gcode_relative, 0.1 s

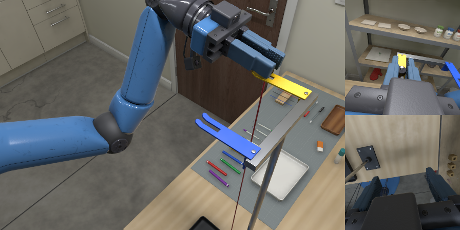R 492 -395 261, 0 0 -100, 0 -100 0, 94. L 550 -150 804, 0 -98 -17, -100 0 0, 19. Camera 187 -306 1097, 47 49 -73, 68 -73 -6

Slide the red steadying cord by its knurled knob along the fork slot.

T2 G91 G1 X-0.9 Y0.5 Z0.7 A0.0 B0.0 C0.0 S0.0
